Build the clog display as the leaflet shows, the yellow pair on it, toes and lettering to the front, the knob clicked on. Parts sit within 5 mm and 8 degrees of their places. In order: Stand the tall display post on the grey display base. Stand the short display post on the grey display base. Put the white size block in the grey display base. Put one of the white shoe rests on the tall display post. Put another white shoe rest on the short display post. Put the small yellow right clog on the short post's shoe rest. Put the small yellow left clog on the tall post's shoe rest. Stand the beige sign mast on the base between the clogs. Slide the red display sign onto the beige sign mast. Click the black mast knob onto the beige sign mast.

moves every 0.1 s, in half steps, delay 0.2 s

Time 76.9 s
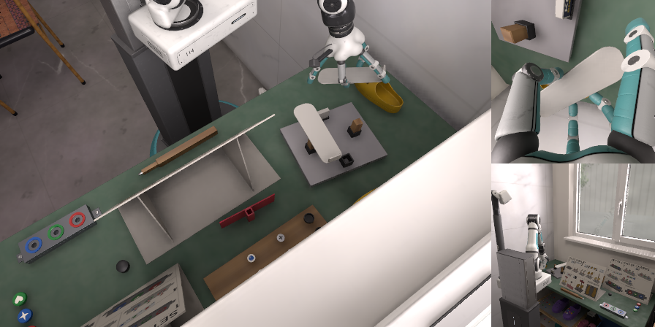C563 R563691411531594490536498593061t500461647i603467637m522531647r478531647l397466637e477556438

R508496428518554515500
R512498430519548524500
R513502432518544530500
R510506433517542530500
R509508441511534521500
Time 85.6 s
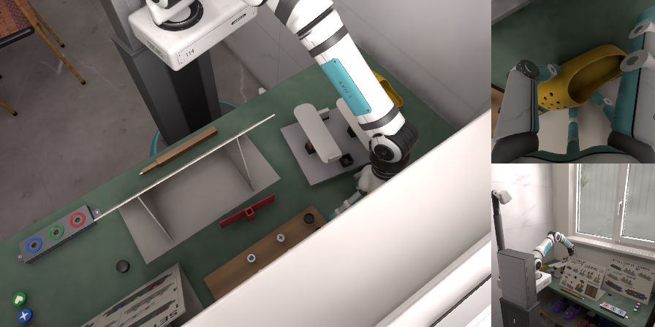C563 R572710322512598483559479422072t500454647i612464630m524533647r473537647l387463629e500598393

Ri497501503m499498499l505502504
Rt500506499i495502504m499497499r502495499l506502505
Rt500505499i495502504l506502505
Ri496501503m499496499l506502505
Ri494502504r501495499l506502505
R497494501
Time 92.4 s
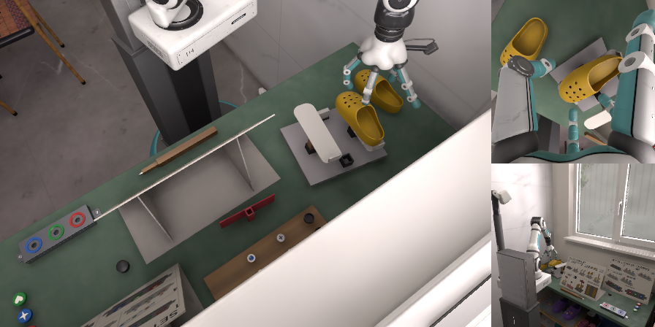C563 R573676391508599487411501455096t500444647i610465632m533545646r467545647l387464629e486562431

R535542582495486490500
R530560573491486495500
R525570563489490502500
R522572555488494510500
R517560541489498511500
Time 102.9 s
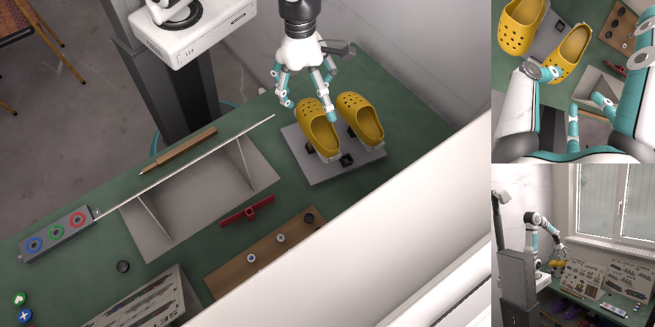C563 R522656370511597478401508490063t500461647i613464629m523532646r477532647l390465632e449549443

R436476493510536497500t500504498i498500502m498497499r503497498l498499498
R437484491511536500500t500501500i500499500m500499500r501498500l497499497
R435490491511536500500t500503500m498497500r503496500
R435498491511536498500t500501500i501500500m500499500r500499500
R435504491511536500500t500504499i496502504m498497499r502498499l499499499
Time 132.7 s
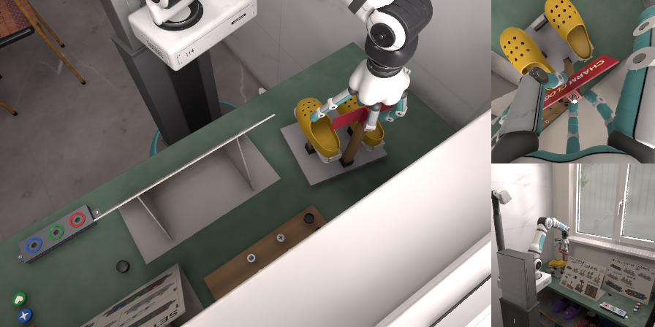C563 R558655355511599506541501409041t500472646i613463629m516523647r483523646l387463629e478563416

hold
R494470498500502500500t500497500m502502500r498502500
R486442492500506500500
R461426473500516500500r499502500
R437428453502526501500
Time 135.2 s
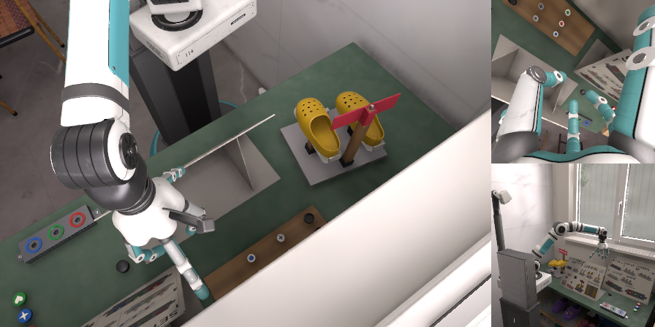C563 R458646284509599491403507478046t500469646i613463629m518525647r482525647l387463629e446570391

R403572479506550496500
R406578488506550496500
R413584499506548496500
R421590511508544497500
R430598521508542497500
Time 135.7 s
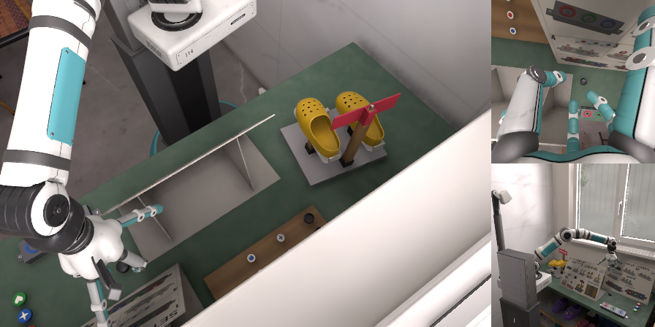C563 R431664276509599492404511527046t500469646i613463629m518525647r482525647l387463629e435580381

R441602527508540497500
R453602534505536498500
R466598534503532499500
R481578527503524499500
R494556517502516501500
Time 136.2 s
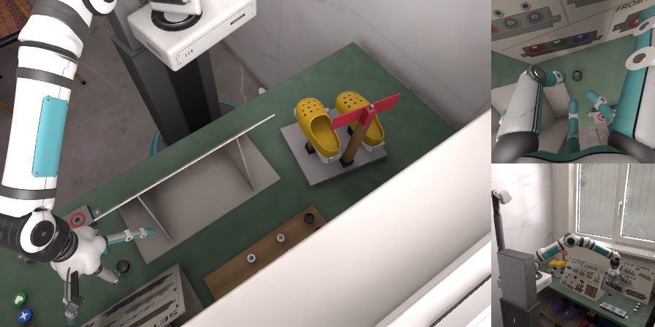C563 R413692281510599495423511563046t500469646i613463629m518525647r482525647l387463629e427589376

R499528508500508500500
hold
R499498502
hold
R501502503
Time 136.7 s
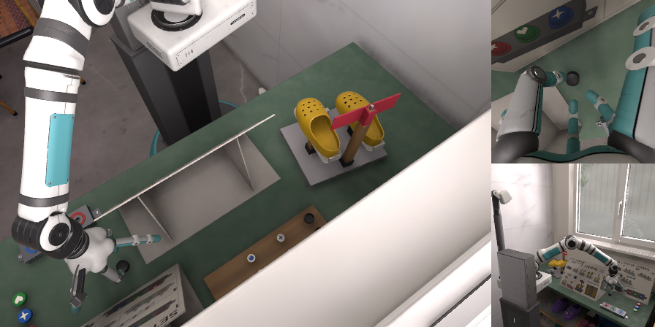C563 R410705285510599495432510573046t500469646i613463629m518525647r482525647l387463629e425592374

R503518503
R505538504499498502500
R506544502
R506540500
R504522501498500499500
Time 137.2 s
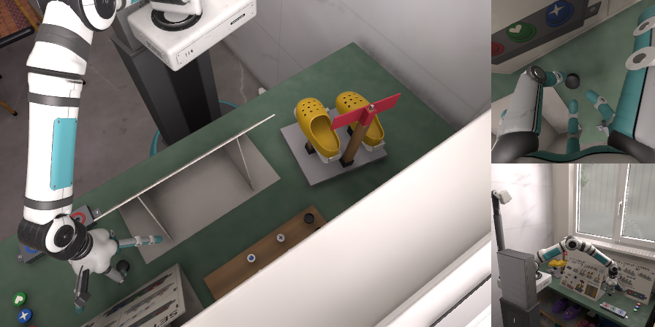C563 R411710285510599495432510572046t500469646i613463629m518525647r482525647l387463629e425594373

R502506501
hold
Rt500501500m499499500r501499500
Rt500504500m497496500r503496500
Rt500504500
Rt500504500m497496500r503496500
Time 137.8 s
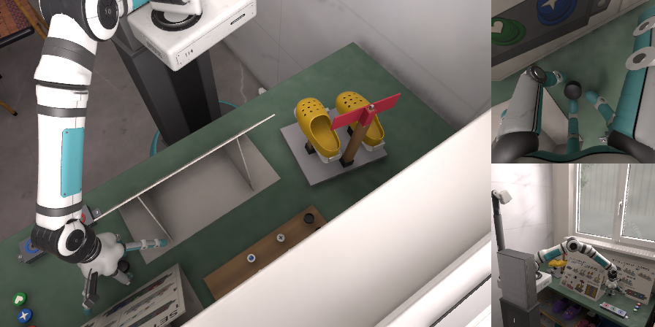C563 R412715284510599495431511572046t500469646i613463629m518525647r482525647l387463629e425597371

Rt500504500m497496500r503496500
Rt500504500m497496500r503496500
Rt500504500m497496500r503496500
Rt500504500m497495500r503496500
Rt500504500m497495500r503495500
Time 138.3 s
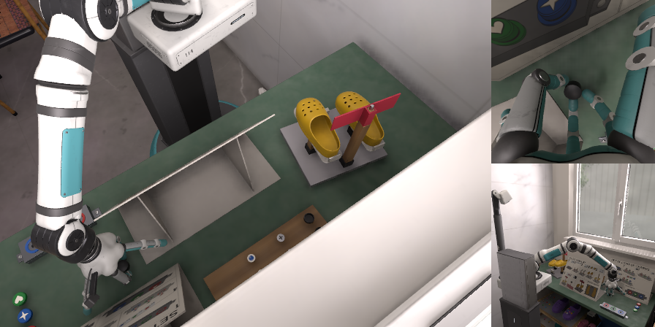C563 R412715284510599495431511572032t500476646i613463629m514519647r486519647l387463629e425597371

Rt500501499m499498499r501498499
Rt500503498i496501503m498498498r502498498l503501503
Ri494502505l505501504
Rr501498498l506502505
Ri496501503l506502505
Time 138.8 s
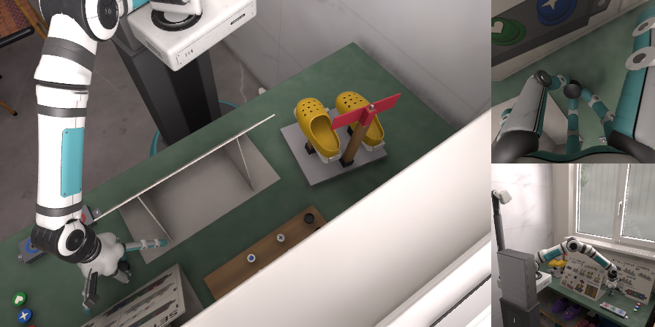C563 R412715284510599495431510572026t500477647i610464631m512516647r488517647l389464630e425597371

Ri496501503r501498499
Ri496501503l504501503
Rl504501503
R500496504i497501502
R502496505
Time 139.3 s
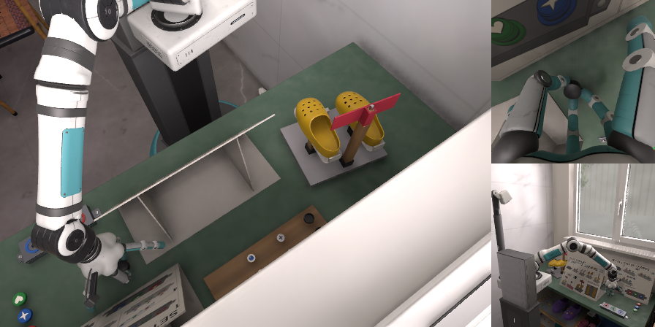C563 R412715284510599495431510572026t500477646i604466636m512516647r488517646l396466636e425597371

hold
hold
hold
R502470501m499498499
R503442497t500502499i501500500r501499499l499500499
R509418486i502500499l498500499
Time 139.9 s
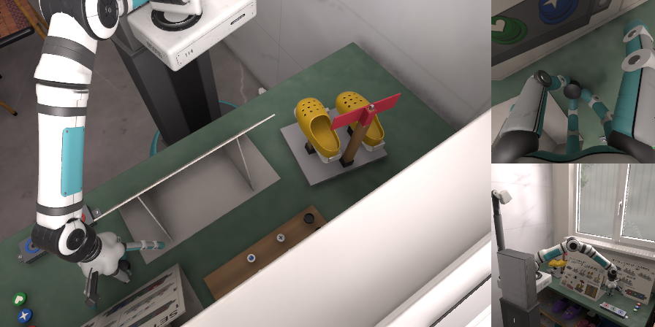C563 R412715285510599495431511572026t500477646i602467637m512516647r488517647l398467638e425597371

R519406477m499499499l497499498
R532400471i502500499r501499500
R543404471500498500500i502499499l498499499
R552410475500496500500i502499499
R561414480500492500500l499500499
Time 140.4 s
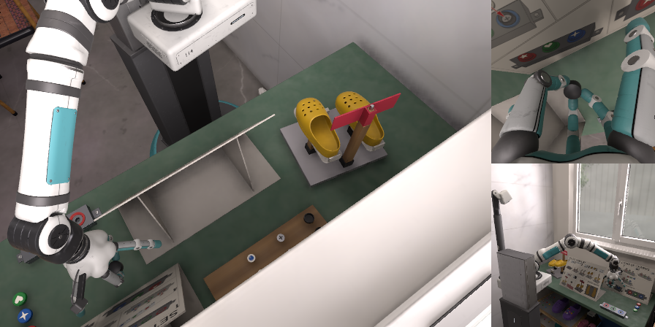C563 R416694280510599495431511572027t500477646i604466636m512517647r487517646l396466636e428590375

R566416489500492500500i502500499l497499497
R572420495500492500500i503499497l497499497
R580426504500490500500l499500499
R583432512500488500500
R587436520501488498500
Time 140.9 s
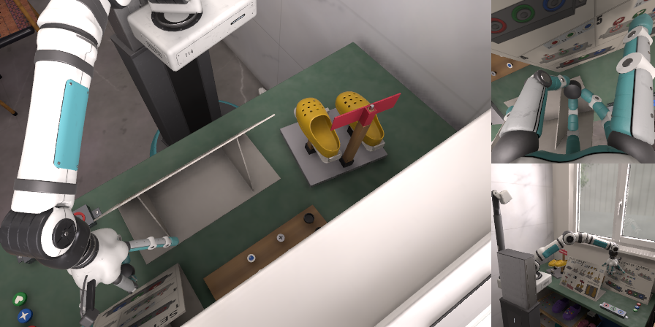C563 R433671275509599495427510567027t500478646i607466635m512517647r487517647l393465634e436585377

R589442525499488497500
R589448531498488499500
R589450536500488500500
R591454541500488500500
R591460543500488500500
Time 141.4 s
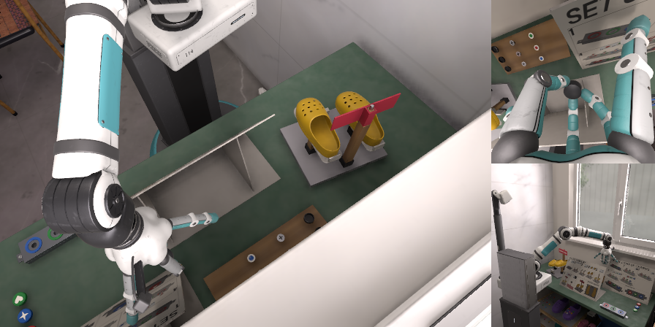C563 R457655280510599495420511559027t500478646i606466636m512517647r487517647l393465634e445577383

R591464549501486498500
R590466551501486498500
R588468555500488500500
R588472557500488500500
R587476558499486497500
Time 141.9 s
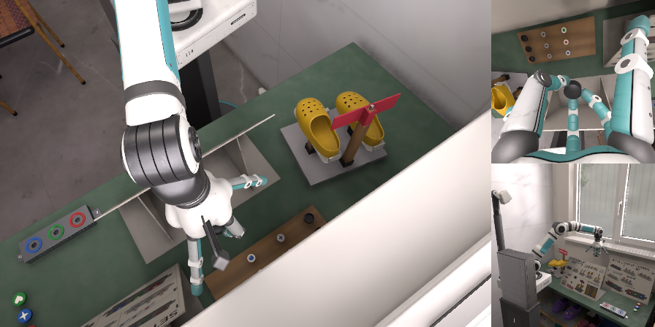C563 R482645291511599497413511549027t500478646i606466636m512517647r487517647l393465634e454569392

R586478560501486498500
R585480564500486500500
R583484563500486500500
R582486565501488498500
R582488567501488498500
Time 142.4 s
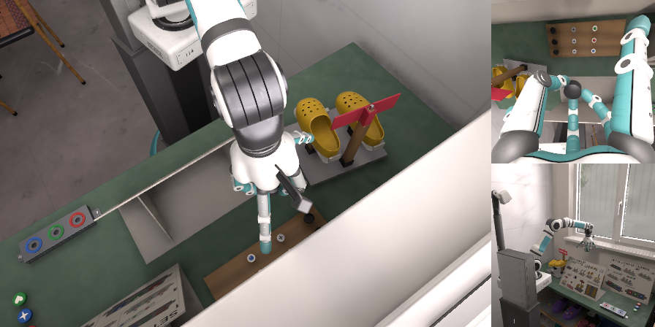C563 R506639307511599497408511537027t500478646i606466636m512517647r487517647l393465634e461563403

R581490569499488497500
R580494571499488497500
R580496571500488500500
R578498572500490500500
R575502573501490498500
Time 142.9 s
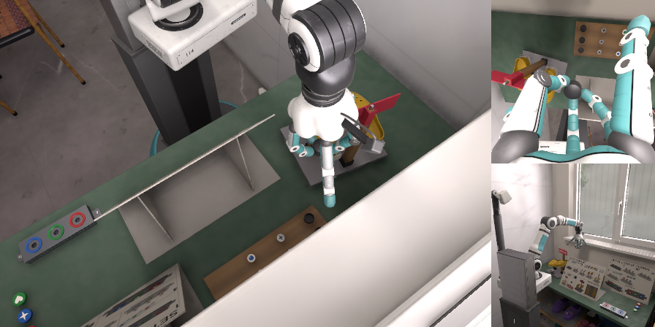C563 R529637325512599498404512526027t500478646i606466636m512517647r487517647l393465634e466560411

R572506574501490498500
R571510574501490498500
R566514570501492498500
R550520555500494500500
R531522537500496500500
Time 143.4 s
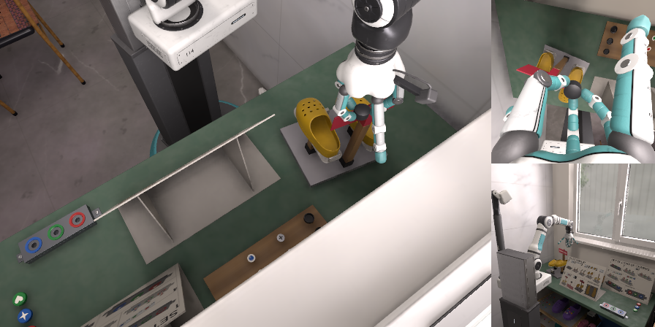C563 R550638345512599499402512517027t500478646i606466636m512517647r487517647l393465634e472559418

R513514518501498498500
hold
hold
hold
hold
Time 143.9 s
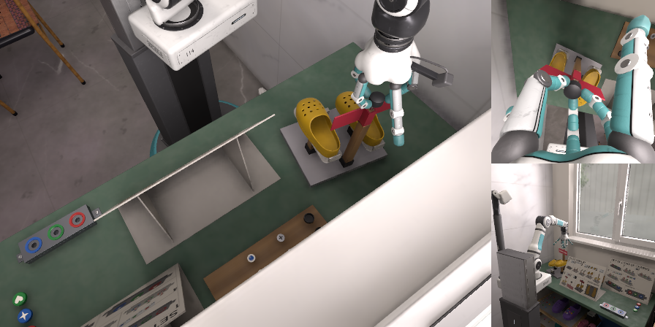C563 R558643354512599499402512514027t500478646i606466636m512517647r487517647l393465634e475560420

R496498499
R494498498
hold
hold
Rt500501500m500499500r502498499
hold
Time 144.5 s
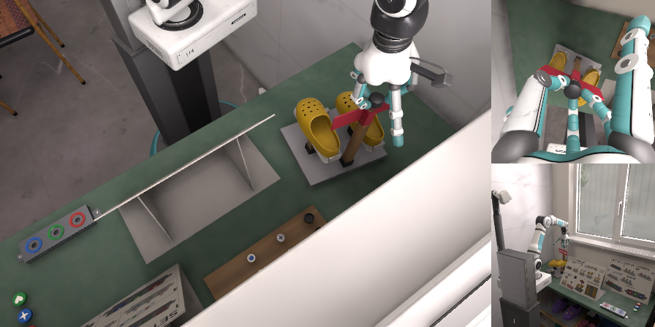C563 R558642354513599499402513514027t500478646i606466636m512517647r487517647l393465634e475560420

R496502500
R496508500503500503500
R496510500
R498508499
R497504501
